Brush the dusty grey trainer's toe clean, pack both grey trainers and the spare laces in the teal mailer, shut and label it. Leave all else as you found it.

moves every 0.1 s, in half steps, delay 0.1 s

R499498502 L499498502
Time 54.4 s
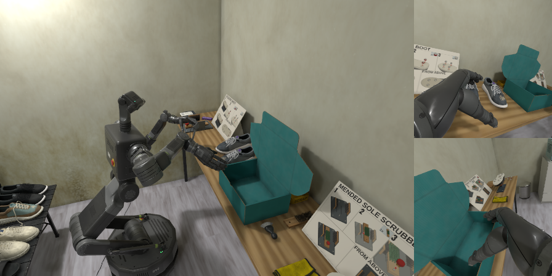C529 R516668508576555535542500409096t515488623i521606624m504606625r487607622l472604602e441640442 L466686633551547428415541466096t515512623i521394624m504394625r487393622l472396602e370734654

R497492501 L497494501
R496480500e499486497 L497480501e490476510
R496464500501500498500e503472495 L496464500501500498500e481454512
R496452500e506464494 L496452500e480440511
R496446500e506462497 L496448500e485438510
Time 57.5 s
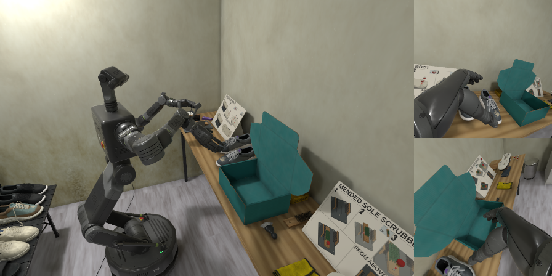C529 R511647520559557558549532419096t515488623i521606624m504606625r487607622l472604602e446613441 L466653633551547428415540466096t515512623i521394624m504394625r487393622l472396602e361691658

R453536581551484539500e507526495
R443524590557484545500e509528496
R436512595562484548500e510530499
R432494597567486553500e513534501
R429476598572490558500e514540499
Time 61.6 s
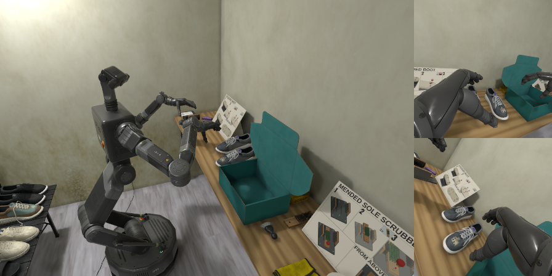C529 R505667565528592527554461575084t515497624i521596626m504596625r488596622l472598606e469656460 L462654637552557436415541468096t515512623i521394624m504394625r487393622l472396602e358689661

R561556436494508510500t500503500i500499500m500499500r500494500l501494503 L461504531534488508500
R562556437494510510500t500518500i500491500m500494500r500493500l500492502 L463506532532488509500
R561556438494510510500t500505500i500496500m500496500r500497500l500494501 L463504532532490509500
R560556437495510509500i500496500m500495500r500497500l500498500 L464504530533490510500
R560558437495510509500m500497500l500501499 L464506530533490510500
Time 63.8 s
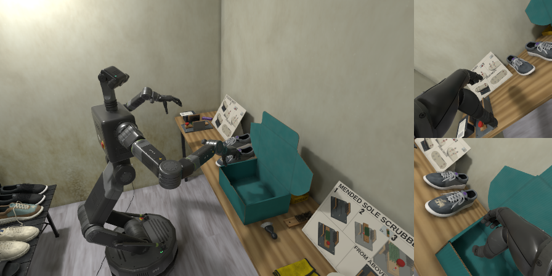C529 R531692537516597516568477569059t515510624i521584626m504584625r488585622l473583611e461649449 L436660662539590518411542480096t515512623i521394624m504394625r487393622l472396602e334670674

R497498501
hold
B502498496
B510491484
B522480466
B531470450
B537465441
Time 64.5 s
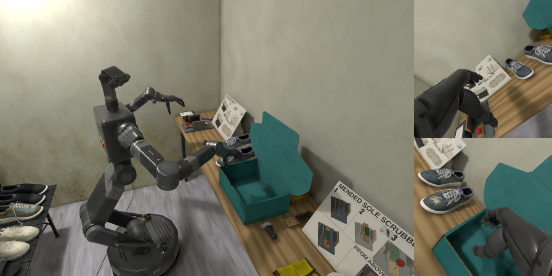C529 R536691525518597515573477564059t515510624i521584626m504584625r488585622l473583611e462649439 L449660657541590515411543487096t515512623i521394624m504394625r487393622l472396602e357670675

B538464440
B534467446
B526474457
B515485474
hold
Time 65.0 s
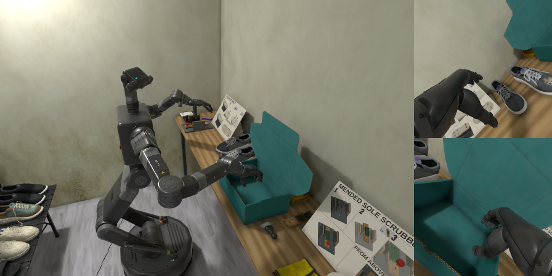C529 R555693486519597512584477549059t515510624i521584626m504584625r488585622l473583611e462648419 L496661632542591507409542505096t515512623i521394624m504394625r487393622l472396602e400669671

hold
hold
hold
hold
hold
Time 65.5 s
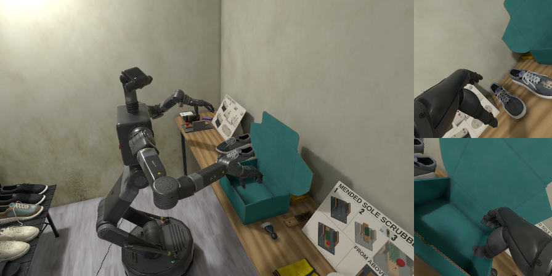C529 R553692486520597511584477548059t515510624i521584626m504584625r488585622l473583611e462649420 L494660633543590507410542505096t515512623i521394624m504394625r487393622l472396602e400670671

hold
hold
hold
hold
R520478470500504504500
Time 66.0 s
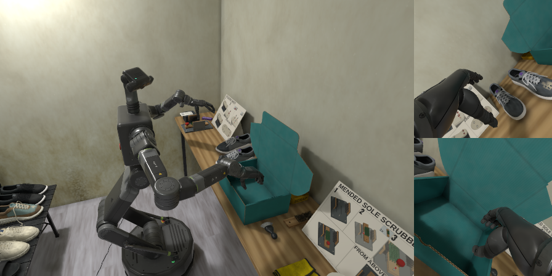C529 R554692486520597511585477548059t515510624i521584626m504584625r488585622l473583611e462649420 L495660632542590507409542505096t515512623i521394624m504394625r487393622l472396602e401670671

R539462437498508511500
R548478421497508512500
R549508420497508512500
R547538423497508512500
R544554428496508511500
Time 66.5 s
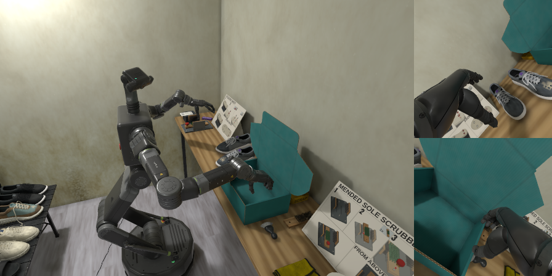C529 R564690468511599509589486543059t515510624i521584626m504584625r488585622l473583611e467652423 L495660632542590507409542505096t515512623i521394624m504394625r487393622l472396602e401670671

R539568437497508510500
R536576442498508508500
R530584448496506507500
R527588453496506507500
R526590460497506505500
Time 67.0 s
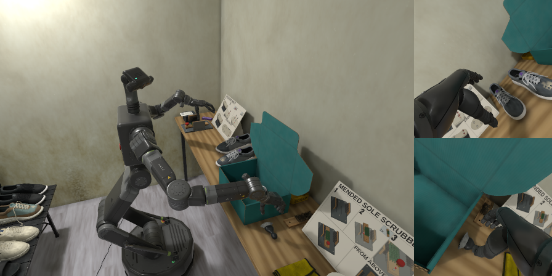C529 R573708453503600507592494538059t515510624i521584626m504584625r488585622l473583611e473660430 L495660632542590507409542505096t515512623i521394624m504394625r487393622l472396602e401670671

R523584465498504503500
R512554479
R504518493497502501500
hold
hold
